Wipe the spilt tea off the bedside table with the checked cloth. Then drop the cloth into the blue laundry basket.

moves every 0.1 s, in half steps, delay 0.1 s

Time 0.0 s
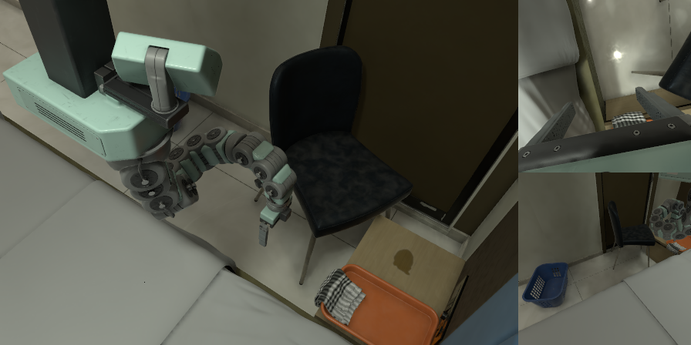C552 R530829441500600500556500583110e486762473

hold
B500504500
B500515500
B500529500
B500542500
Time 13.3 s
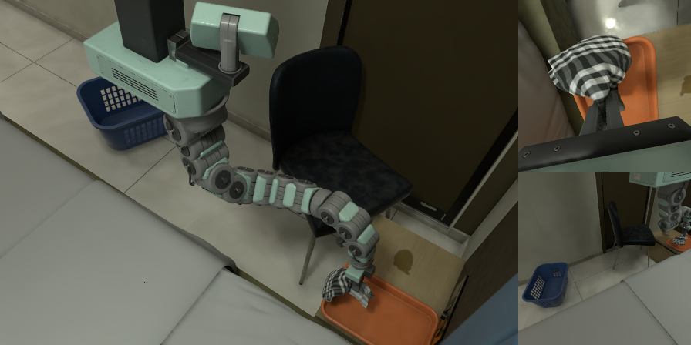C552 R603859410514599490557500582008e551791452

B500544501
B500553501
B500559500
B500563500
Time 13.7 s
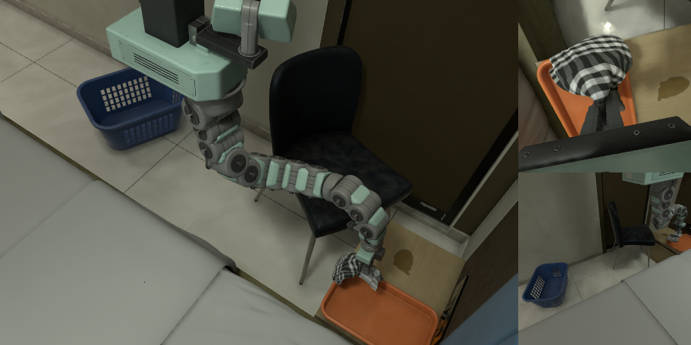C552 R617859430514599490557500582008e564791470

B500565501
B500565501
B500562500
B500557500
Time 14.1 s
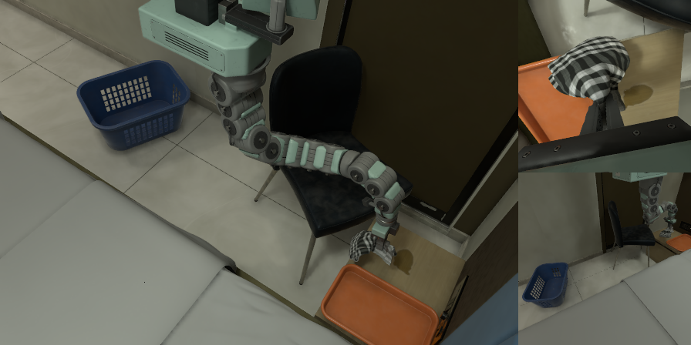C552 R631859451514599490556500583008e580791494

B500550501
B500542501
B500532500
B500521500
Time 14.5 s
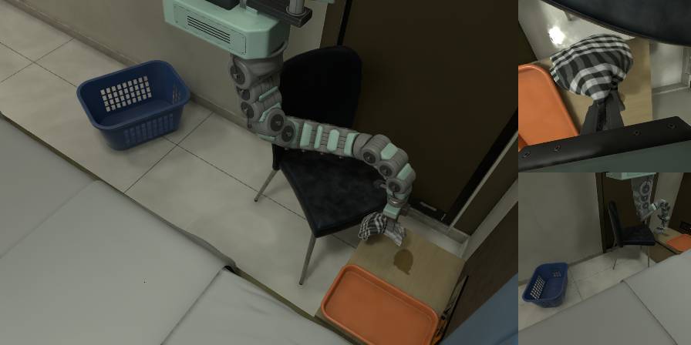C552 R642859468514599490556500583008e590791510

hold
hold
hold
hold
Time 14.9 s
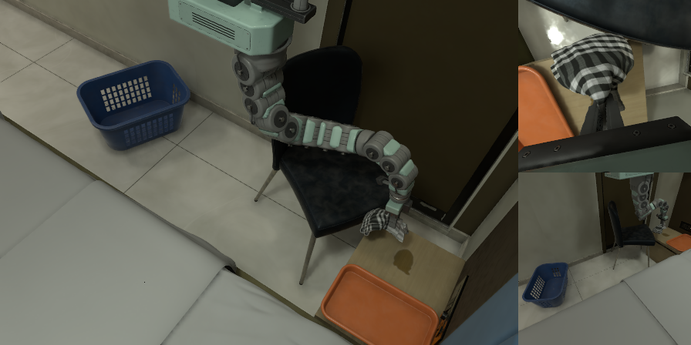C552 R643859468514599490556500583008e591791511

hold
hold
hold
hold
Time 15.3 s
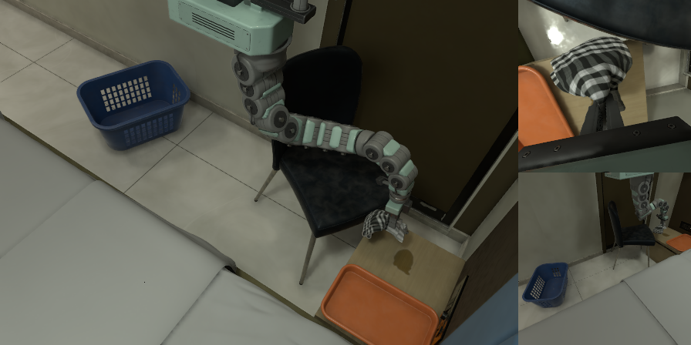C552 R643859469514599490556500583008e591791511

hold
hold
R509502492497500496500
R519504484494500491500
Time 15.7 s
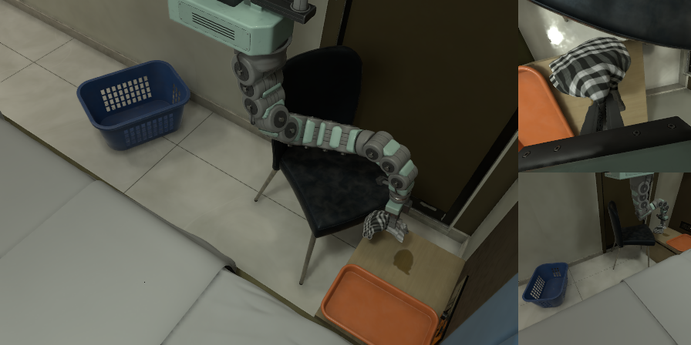C552 R644859468515598489556500583008e591791511

R531506473489500484500
R542508465486500478500
R557512456482500473500
R565516448480500469500
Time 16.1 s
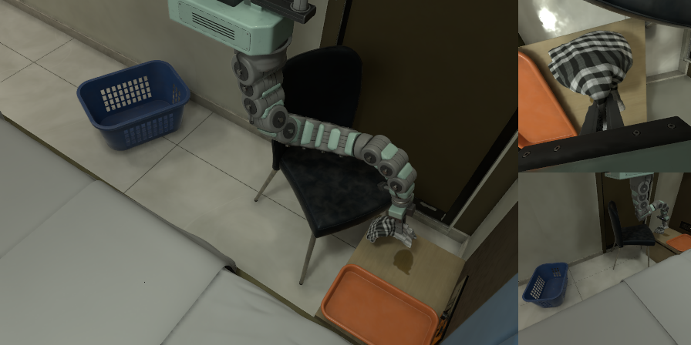C552 R654862460529593479557500583008e590795510

R569526446480500469500
R567540446482500471500
R560558455488498480500
R552568465493498487500
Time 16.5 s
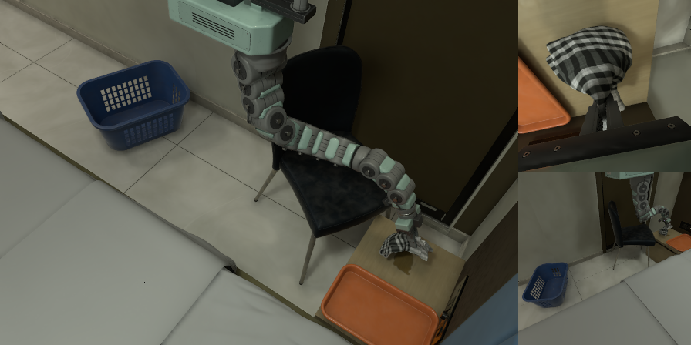C552 R665870451542586470557501582008e588803503

R545574471
R536576477
R529566480
R522554486
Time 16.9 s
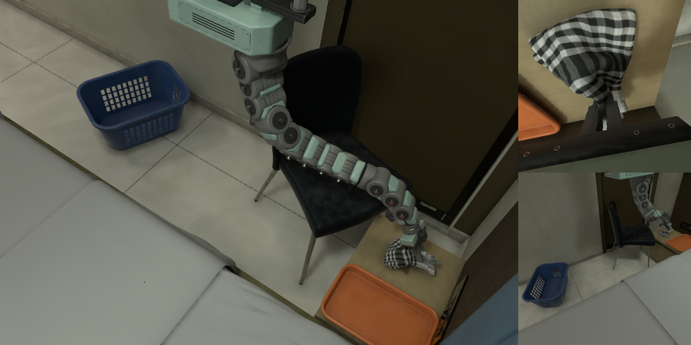C552 R673885445544584469556501583008e592805488

R515540491
R511526494
R505514497
hold
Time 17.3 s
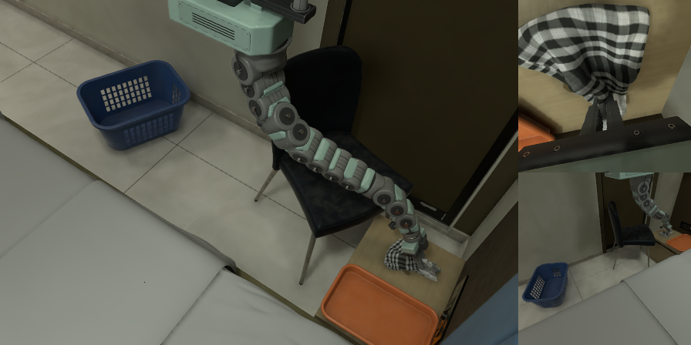C552 R676891443545584469556500583008e596803482

hold
hold
hold
R500508502
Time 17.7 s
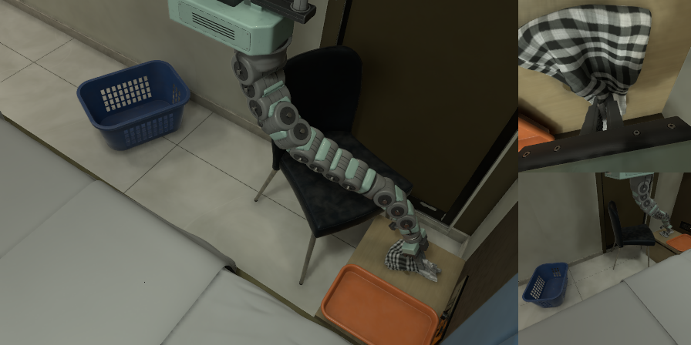C552 R676891443545584469556500583008e596803482

R500512502
R498510500500500500500
hold
hold
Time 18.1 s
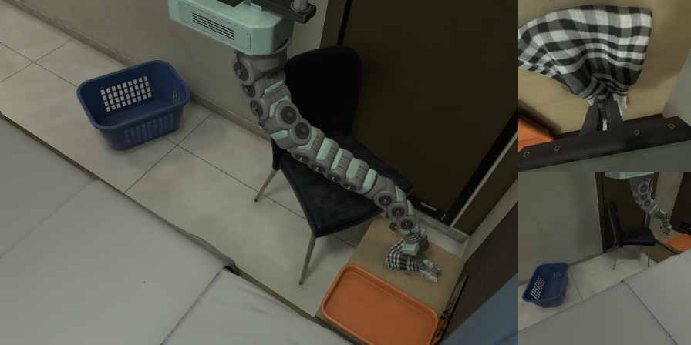C552 R676891443545584469556500583008e596803481

hold
R502506522
R507504544
R502504561
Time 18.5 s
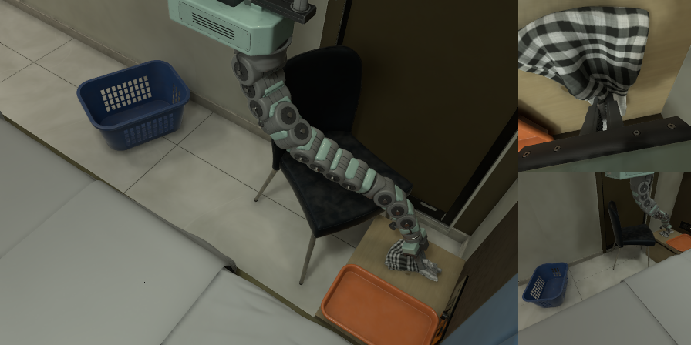C552 R677891448545584469556500583008e596804485

R488504562
R467506549
R451506532
R444504515
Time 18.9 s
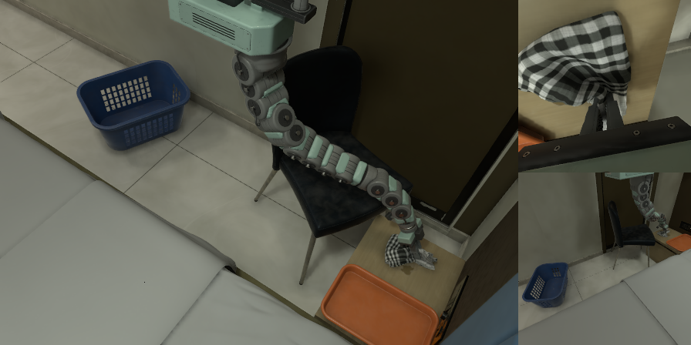C552 R672891456546584470556499583008e589811497

R438504496
R442506477
R451506459
R469504445e488500472
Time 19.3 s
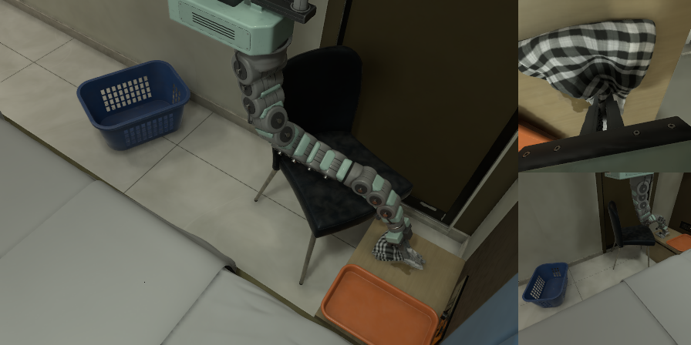C552 R662891453546584470556499583008e581815502

R483504436
R506502440
R524502444
R542504463
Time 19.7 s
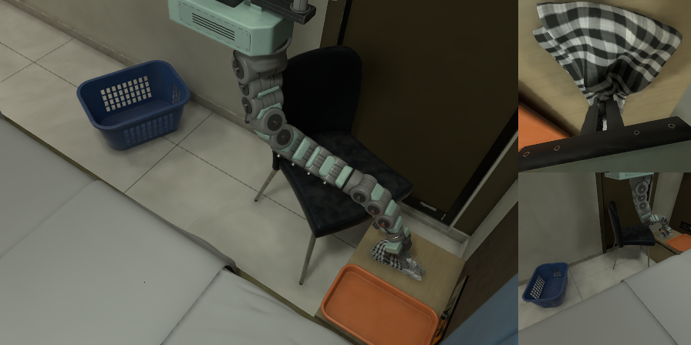C552 R663891442545584470556500583008e583813491

R551504480
R556502507
R559502529
R547504552
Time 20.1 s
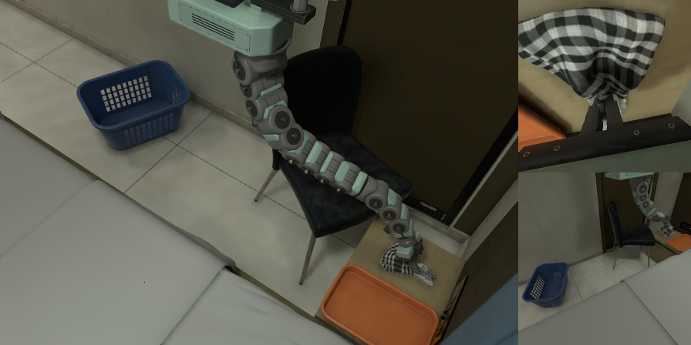C552 R673891441545584469556500583008e593806482

R533504565
R509504576
R489504576
R462506567
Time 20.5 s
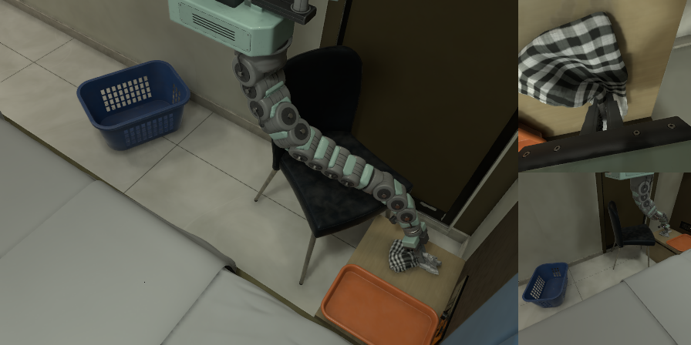C552 R677891454545584469556500583008e594808493

R445506550
R429506524
R423506501
R427504474
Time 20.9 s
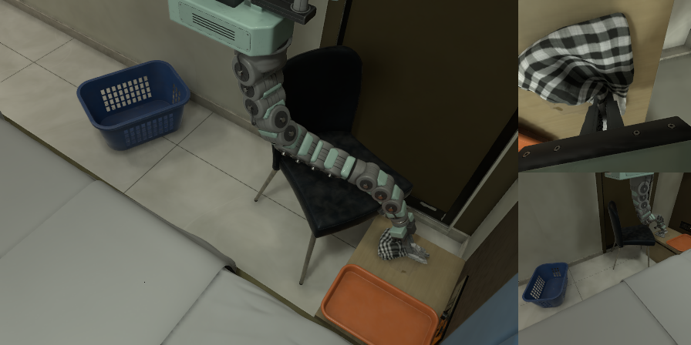C552 R665891460546584470556499583008e582816506

R435504452
R454504434
R475504425
R503502424
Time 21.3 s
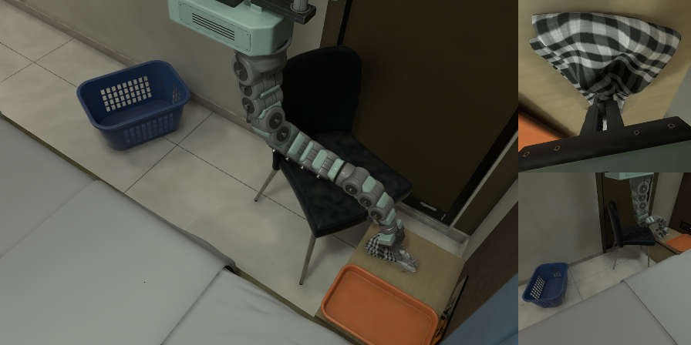C552 R656891449546584470556499583008e577818502

R527504429
R549504448
R564502471
R571502500e560450443
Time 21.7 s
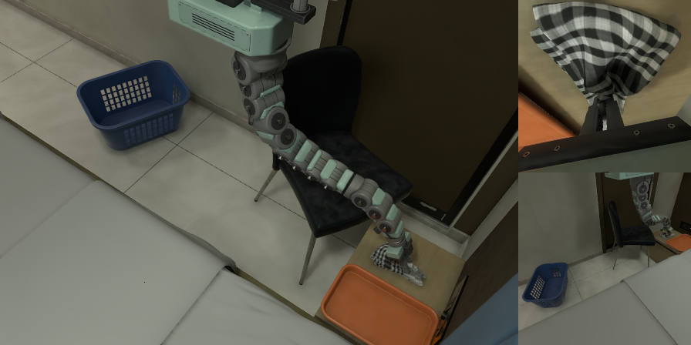C552 R664891438545584469557500582008e585812487

R573504528
R562504557
R546504579
R520504590
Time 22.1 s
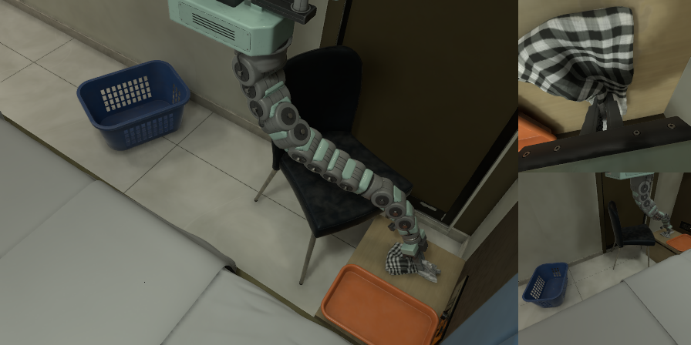C552 R677891447545584469556500583008e596805486

R494504591
R463504581
R438506565
R418506537
